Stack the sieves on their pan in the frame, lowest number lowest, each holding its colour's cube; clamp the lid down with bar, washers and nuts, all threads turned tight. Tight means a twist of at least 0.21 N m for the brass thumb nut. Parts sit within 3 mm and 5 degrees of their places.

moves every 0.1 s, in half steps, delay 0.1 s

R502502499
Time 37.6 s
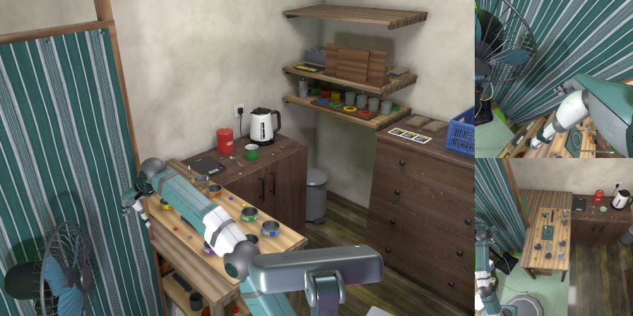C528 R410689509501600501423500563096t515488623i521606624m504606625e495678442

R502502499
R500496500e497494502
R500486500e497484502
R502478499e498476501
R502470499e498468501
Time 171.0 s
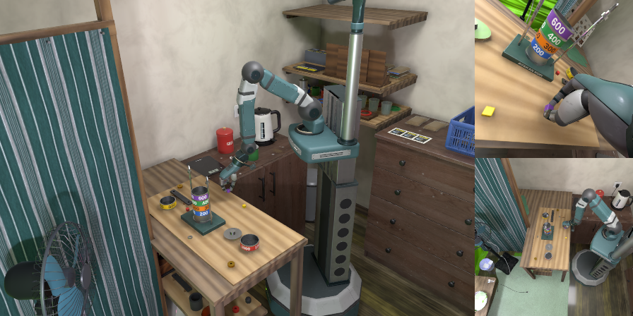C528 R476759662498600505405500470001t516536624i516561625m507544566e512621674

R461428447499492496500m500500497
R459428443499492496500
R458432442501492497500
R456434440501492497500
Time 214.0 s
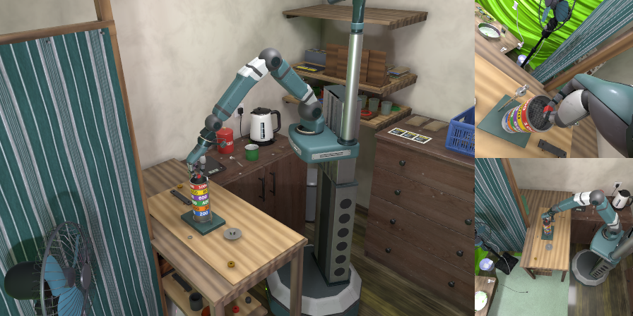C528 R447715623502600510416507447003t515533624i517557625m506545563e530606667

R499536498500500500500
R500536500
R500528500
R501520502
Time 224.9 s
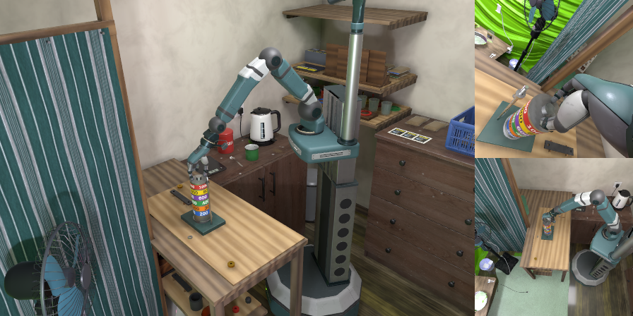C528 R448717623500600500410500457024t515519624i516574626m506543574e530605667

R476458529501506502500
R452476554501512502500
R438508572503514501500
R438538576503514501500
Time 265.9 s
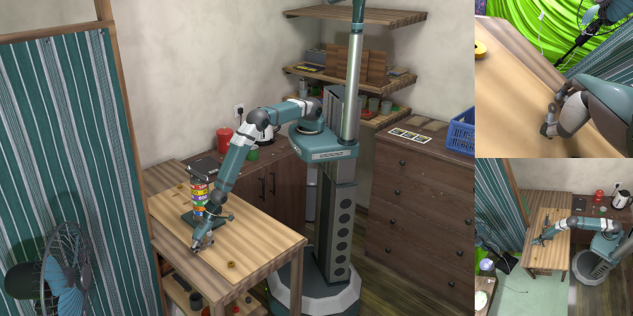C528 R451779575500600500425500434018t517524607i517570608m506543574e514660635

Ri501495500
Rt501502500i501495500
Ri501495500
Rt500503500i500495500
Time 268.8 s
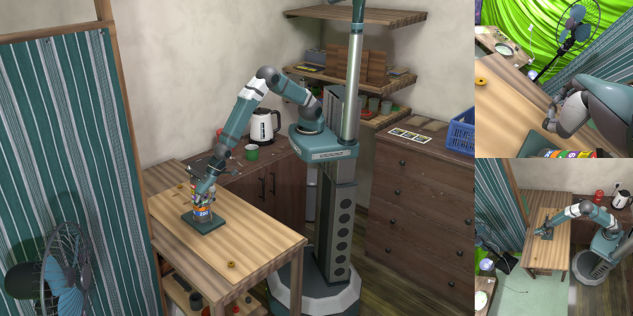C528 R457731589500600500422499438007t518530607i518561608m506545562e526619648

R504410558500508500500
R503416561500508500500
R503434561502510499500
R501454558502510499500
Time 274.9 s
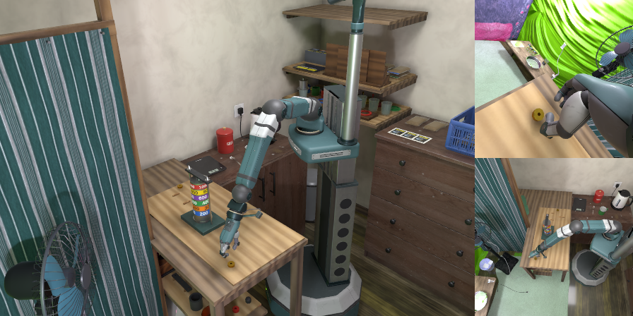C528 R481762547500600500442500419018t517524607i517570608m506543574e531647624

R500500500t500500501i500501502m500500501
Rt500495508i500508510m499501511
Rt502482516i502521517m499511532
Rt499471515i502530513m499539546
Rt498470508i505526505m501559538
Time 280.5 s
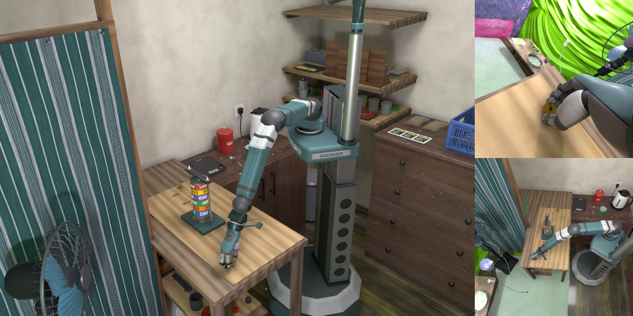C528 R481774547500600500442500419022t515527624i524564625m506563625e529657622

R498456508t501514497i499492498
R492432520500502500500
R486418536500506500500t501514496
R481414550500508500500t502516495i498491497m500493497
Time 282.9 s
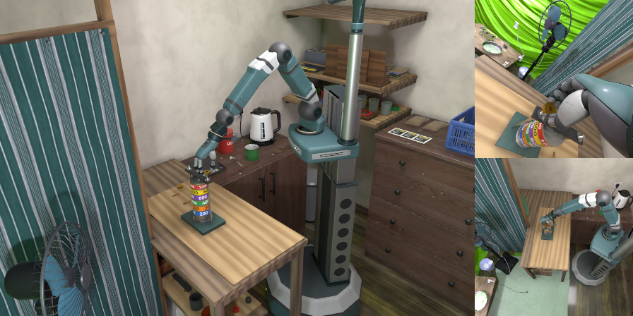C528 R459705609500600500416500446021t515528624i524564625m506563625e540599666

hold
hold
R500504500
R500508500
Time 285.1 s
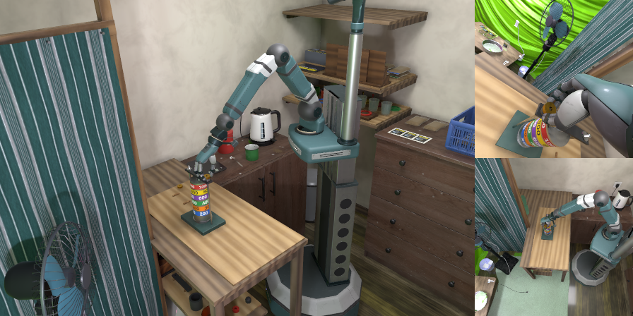C528 R458710610500600500416500446021t515528624i524564625m506563625e538601665

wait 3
R501502502494510495500t501518495i499489497
R502502503487522492500
R501502504483528490500
R501502504482528491500
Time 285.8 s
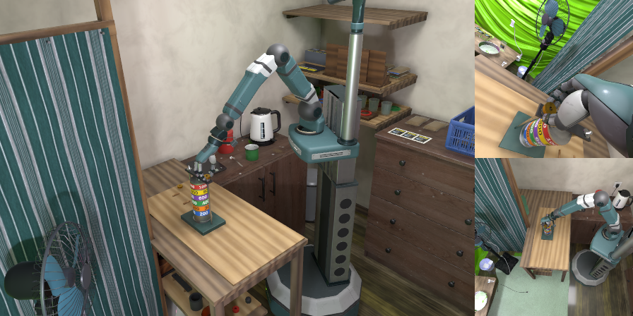C528 R458710610502600495412500453020t514528624i524564625m506563625e538601665

R501502504481528494500
R502504506481528494500
R502504506481528494500
R502504506479526495500t504517495
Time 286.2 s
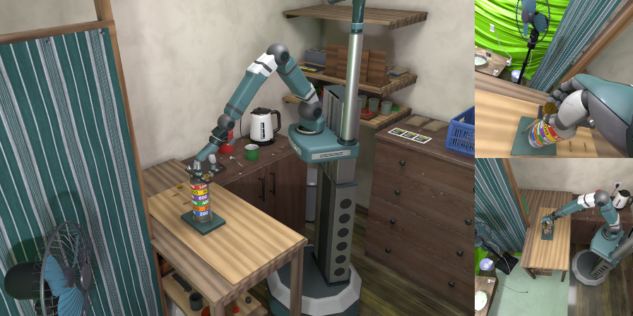C528 R458710610505598481404500471020t513528624i525564626m506564625e538601666

R503504505478526496500
R503504505478526496500
R503504505476526497500
R503504505476524497500
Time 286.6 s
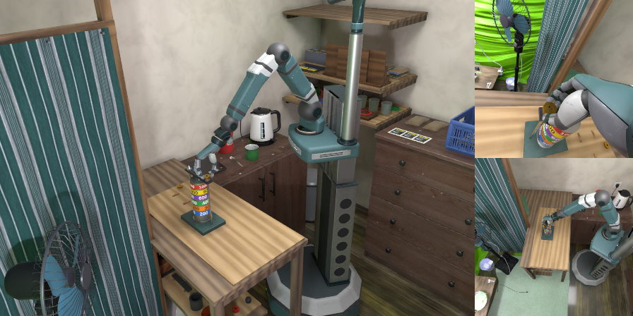C528 R458710610503594466401499489020t515528624i525564626m506563624e539600667

R502502503484516499500
R503502501
hold
Ri497488496m500493499
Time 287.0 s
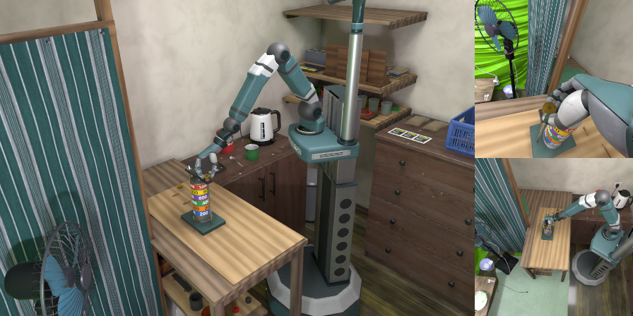C528 R458710611500589455400500500020t515528624i525564626m506563624e539600667

R500500500
hold
hold
hold
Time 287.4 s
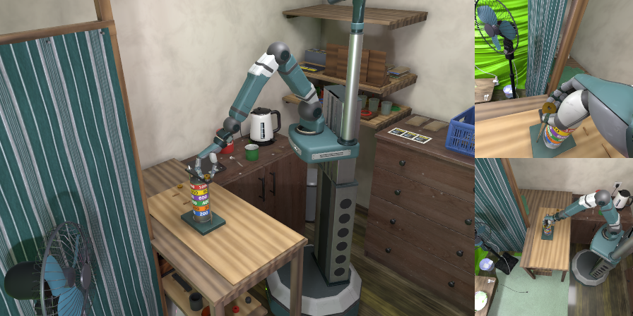C528 R458710611500590455400500500020t515528624i524565626m506563625e539600667

R500500500
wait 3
Rm500494498
Rt501508498i499494498m500497499
Rt500499500i500501500m500501500
Rt500498500i500503500m500503500
Rt500496500i500505500m500505500
Rt500489500i500512500m500513501
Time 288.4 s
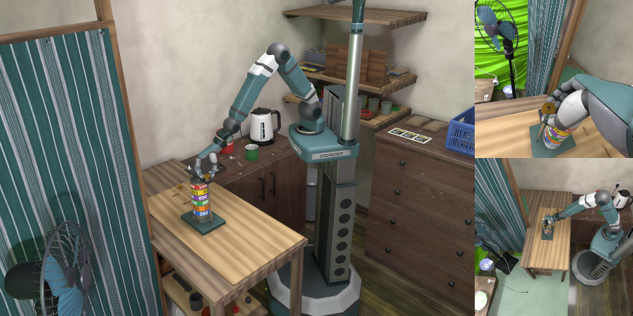C528 R458710611500590455400500500023t516526624i524565626m506563625e539600667

Rt500489500m500513501
Rt500493500m501509500
Rt500498500
hold
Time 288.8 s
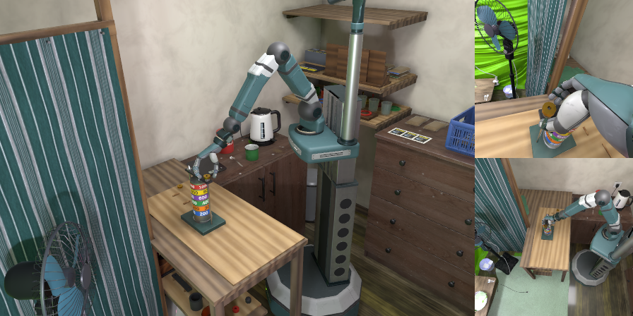C528 R458710611500589455400500501046t515516624i524577626m506577626e539600667

Ri500500499
R500486500
R503466501
R499454520500504500500
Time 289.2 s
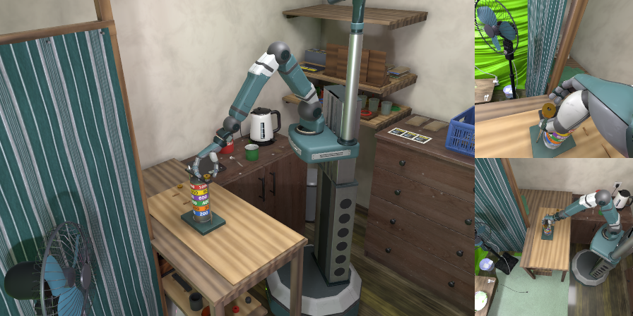C528 R458708611500589455400500501046t515516624i524578625m507577625e539600668

R491460550500510500500
R483482577503512501500
R477508591510508500500
R472528594514506503500
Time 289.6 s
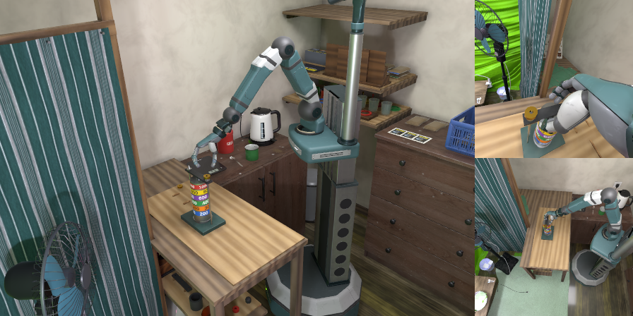C528 R456702622497590457400499507047t515516624i524578625m507577625e544596673

R470536594516504501500
R467542593516504501500
R463546591516504501500
R461548588516502501500
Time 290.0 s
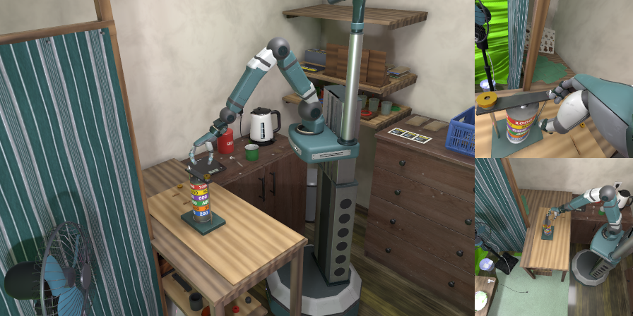C528 R450710641494594467401498510047t515516624i524578625m507577625e540597677

R457552585514502500500
R455554582514502500500
R453556581514502500500
R451556577513500498500
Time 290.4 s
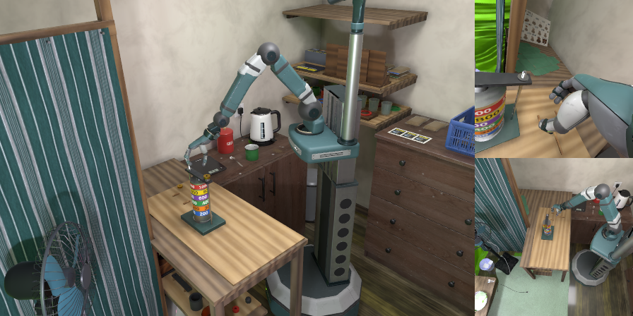C528 R443720656494597476401497511047t515516624i524578625m507577625e529603680

R449558574513500498500
R448560572513498498500
R448562569513498498500
R448562569513496498500
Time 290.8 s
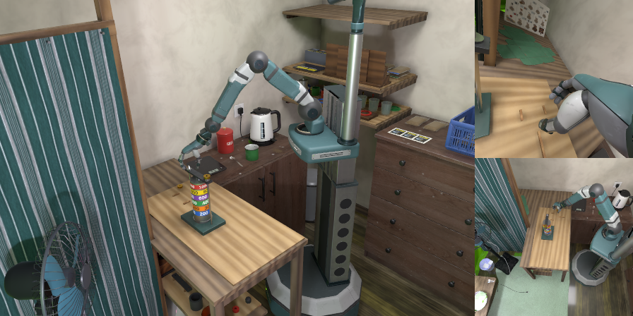C528 R431734673497599487401498510047t515516624i524578625m507577625e518612685

R447562568513496498500
R449564567513494498500
R448566565513494498500
R450564561511496498500
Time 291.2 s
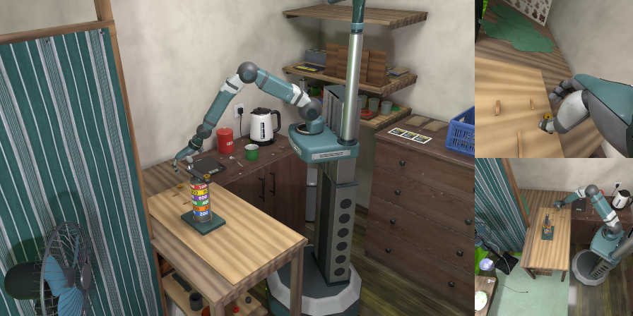C528 R422746686499600495400499507047t515516624i524578625m507577625e507625690

R455562558506502498500
R466554545503504501500
R479542529
R490526514501502502500
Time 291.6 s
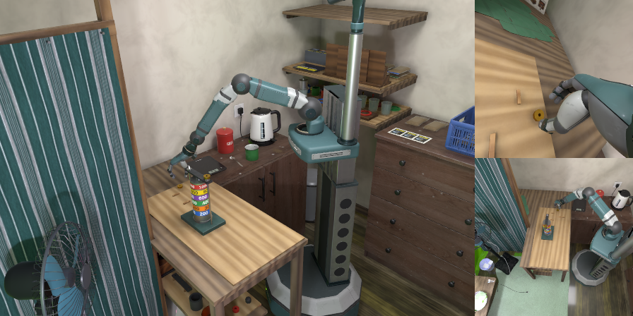C528 R413759697501600500400501507047t515516624i524578625m507577625e499639695

R497512507
hold
hold
R500502500
R500516500
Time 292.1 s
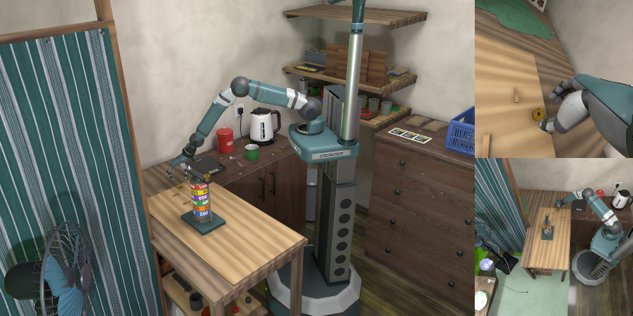C528 R411762699500600500400500507047t515516624i524578625m507577625e498643696

R500534500
R500548500
R499552498
R499540498
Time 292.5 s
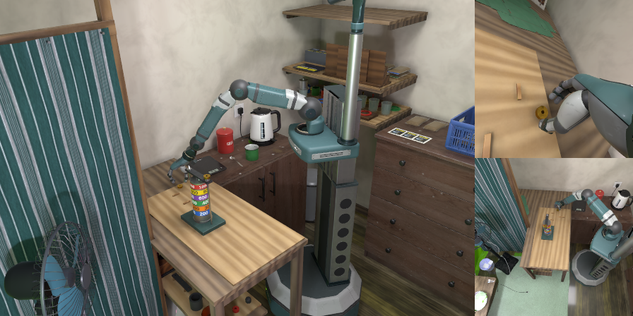C528 R411768699500600500400500507047t515516624i524578625m507577625e496648696

R499524498
R500510500
hold
R500500500
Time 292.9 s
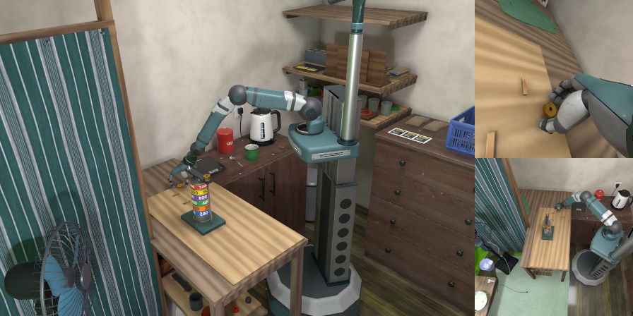C528 R411774699500600500400500507047t515516624i524578625m507577625e495653696

hold
Rt500505500i500495500m500495500
hold
Rt500505500
Rt500504500i500496500m500495500
Rt500504500i500496500
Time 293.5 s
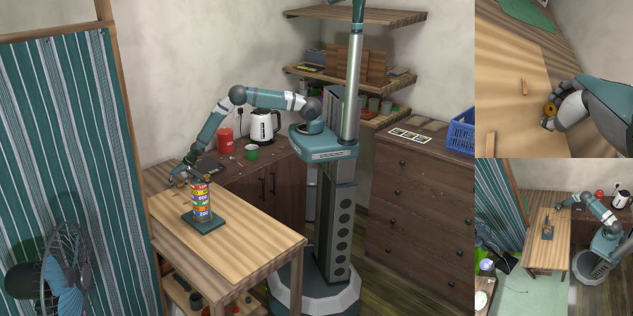C528 R411775699500600500400500507038t516520624i524573625m507573625e495653696

Rt499504500m500495500
Rt499504500i500496500m500495500
Rt500504500m500495500
Rt500504500i500496500m500495500
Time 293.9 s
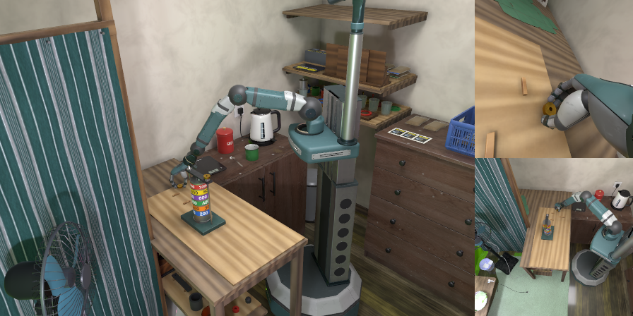C528 R411774699500600500400500507029t515524624i524569625m507567625e495653696

Rt501500500i500496500m499500500
Rt500499500m500501500
Ri500496501
Rt500505499i499500500m500498499
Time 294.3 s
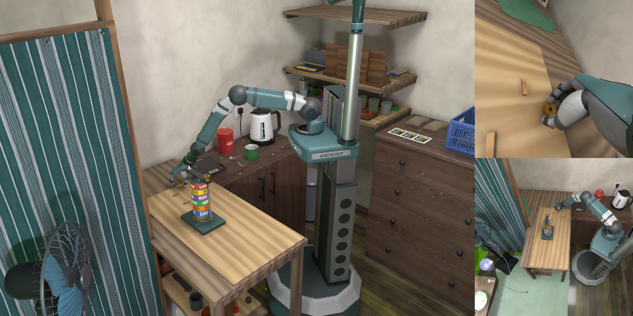C528 R411774699500600500400500507025t515525625i524565625m506566625e495653696

Rt501511498i499498499m500495499
Rt501512498
R500498500t501510498i500496499m500495499
R500492500t501511497i500495498m500494497
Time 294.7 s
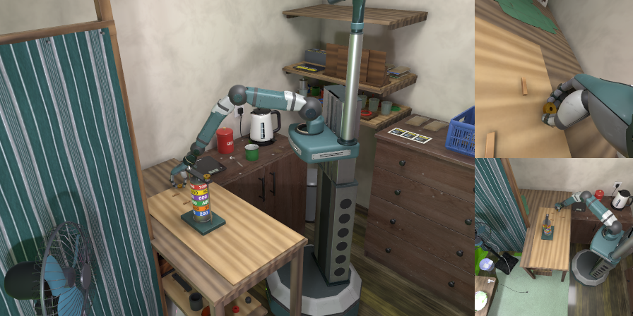C528 R411774699500600500400500507022t515528624i523565625m506565625e495653696

R502474499t501512497i499494498m500492497
R503452493
R510432479500496500500
R514420461500494500500
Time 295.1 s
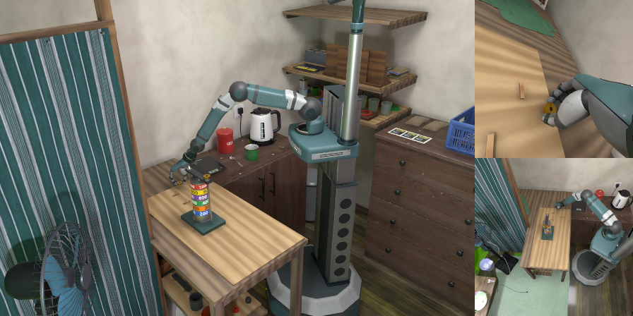C528 R411769698500600500400500507021t516528624i524564625m507565625e496648696

R520416448500492500500t500514496
R523420441500490500500
R523424438500490500500t501516496i499493499m499492497
R524426435500488500500t501517495i499492498m499491496
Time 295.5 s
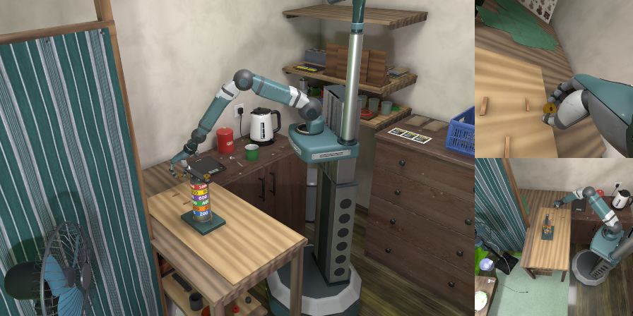C528 R416751687499600500400499501021t515528624i523564625m507565625e502634691

R525426434499488498500t501518494m499490496
R526426431499488498500
R526428431499488498500
R526430431500486500500
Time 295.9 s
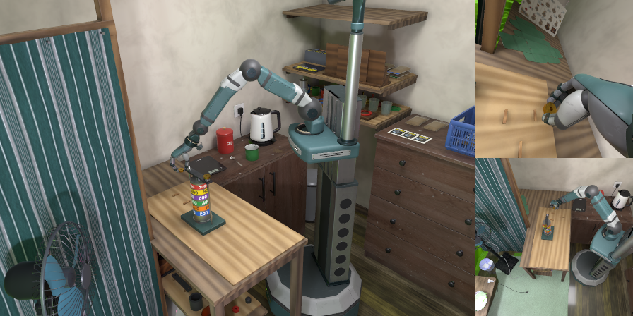C528 R421735674499600500400499492021t515528624i523564625m506565625e510621685

R526430431500486500500
R527430430499488498500
R529430429499488498500
R530432426500486500500
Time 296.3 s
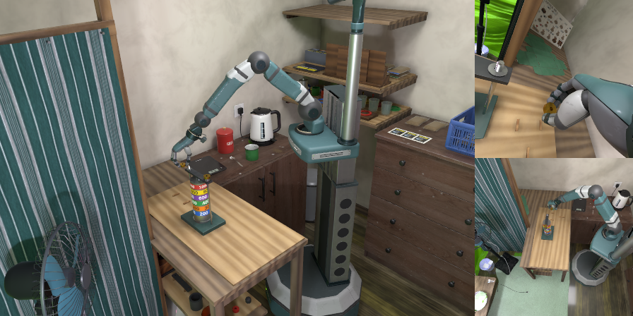C528 R426721660500600500401500483021t515528624i523564625m506565625e519612681

R531434425500484500500
R531440425500486500500
R533450429499486498500
R531464435499488498500
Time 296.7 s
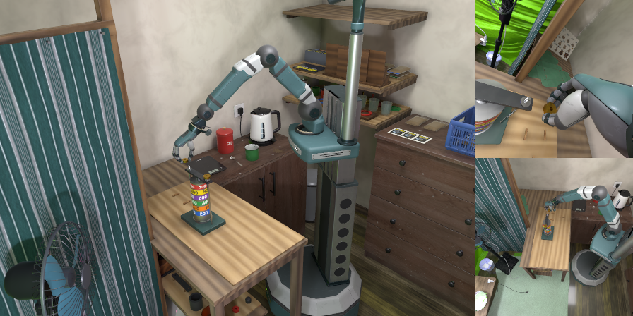C528 R432707645499600500404499473021t515528624i523564625m506565625e528605677

R523484453500490500500
R515502468500494500500
Rt500511497i500495498m500493497
R501502494
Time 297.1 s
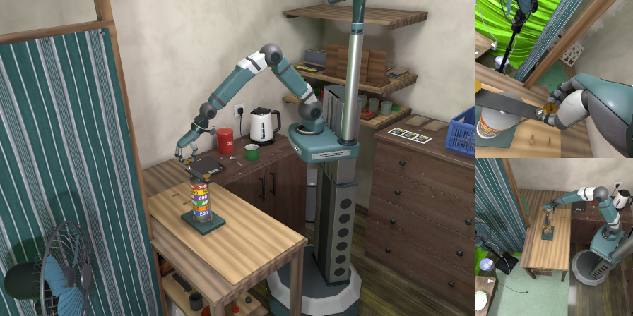C528 R436705636499600500406499467021t515528624i524564625m506565625e531603674

Rt500512497
Ri499496499
R502500499
R502504499
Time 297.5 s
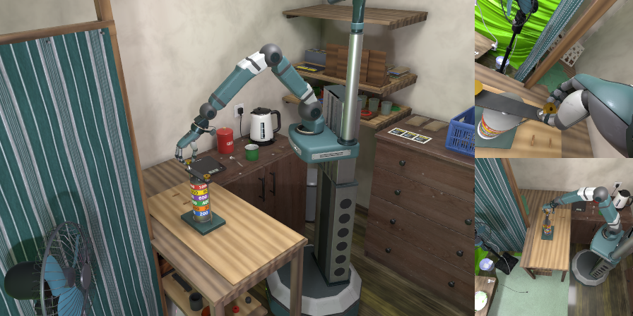C528 R436705636500600500406499467021t515528624i524564625m506564625e531603674

R502508499
R502510499500498500500
R502508499
R500508500
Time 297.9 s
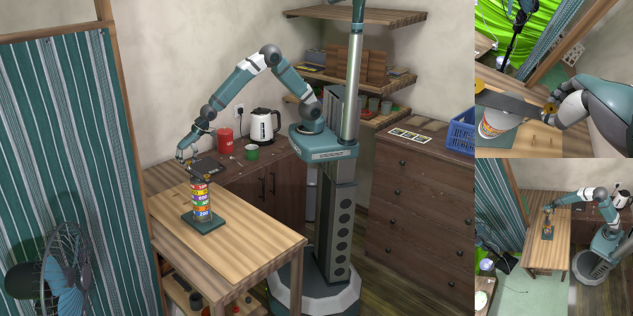C528 R437707635500600500406500466021t515528624i524564625m506565625e531603673

R500506500
R500506500
R500508500
R500508500
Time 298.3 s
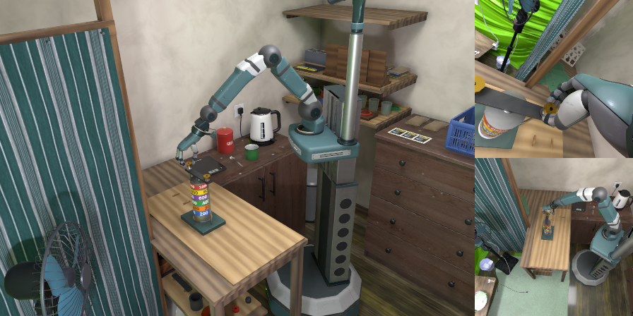C528 R437708635499600500406499466021t515528624i524564625m506565625e530604673

R500506500
R500506500
R500506500
R500504500
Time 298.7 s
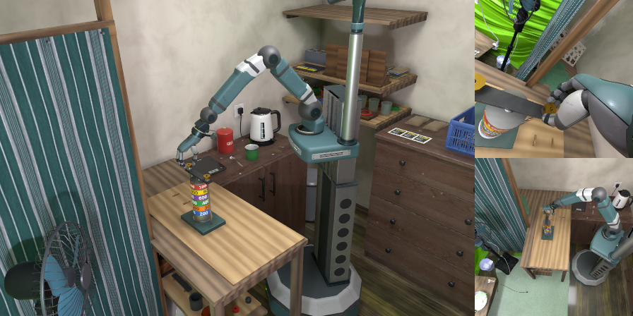C528 R437710635500600500406500466021t515528624i524564625m506565625e529604673

R500504500
hold
R500504500
Rt501514496i499494498m500492497
R500500500500500500500t501517495i499493498m500491497
Rt501518495m500490497
hold
Rm499490496
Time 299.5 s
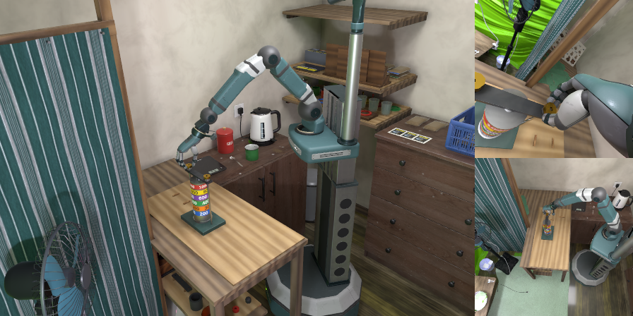C528 R437710635499600500406499466021t515528624i524564625m506565625e529605673

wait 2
R501502502492512496500t501516495m500491496
R501502502485522493500t501512497i499496499m500493497
R501502504483528492500t502513497m500492497
R501502504482528495500t502515496i499494498m500491497
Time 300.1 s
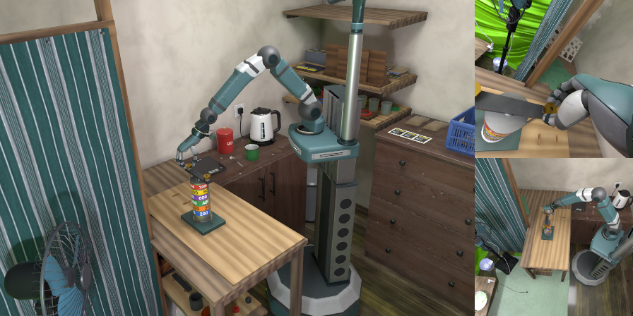C528 R437710635502600493403500476021t514528624i524564625m506565625e529604673

R501502504481528496500t502517495i499493498m500490496
R501502504479528498500i499492498
R502502503479526498500
R503502505480526499500t503518495m499490497
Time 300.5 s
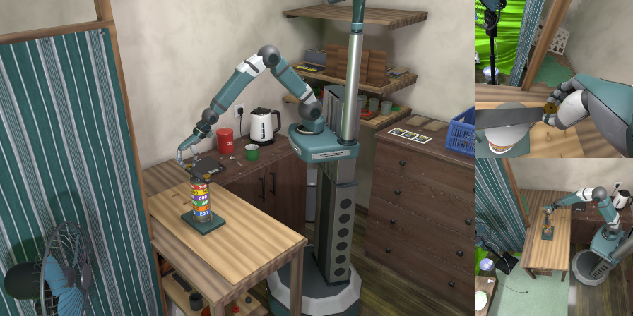C528 R437710636501598478400500496021t515528624i524564625m507565624e529604674

R503502505478526500500
R503504505477526501500
R503504505475526503500
R502504503478524503500
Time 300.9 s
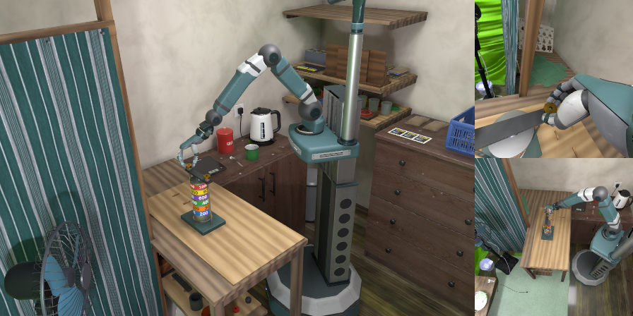C528 R437710636495593463401500514021t516529624i524564625m506565624e530603675

R503502501485514503500
R503502501
hold
hold
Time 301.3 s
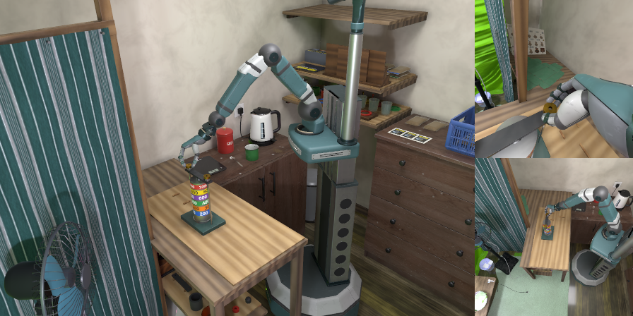C528 R437710636490589456403500523021t516528624i524564625m506565624e531603675

Rt500509498i499496499m500495499
Rt499500500i500499500m500499500
Rt500498500i500502500m500502500
Rt500496500i500504500m500504500
Rt500491500i500510500m500510500
Rt499491500i499511500m500511501
Rt499494500i499507500m500506501
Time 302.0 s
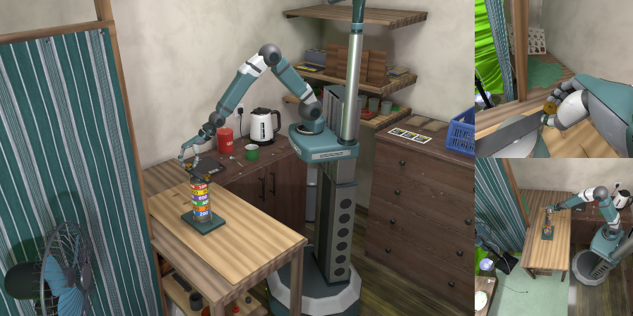C528 R437711636490589456403500523030t516524624i524569626m506569624e531603675

Ri500502500
Ri500499500
hold
R500492500
R500478500t500501500
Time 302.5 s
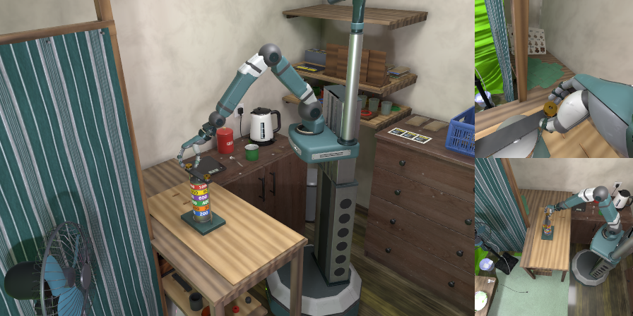C528 R437710636490589456403500523043t515518624i524575626m506576625e531603675

R500466500
R500460500
R500468500
hold
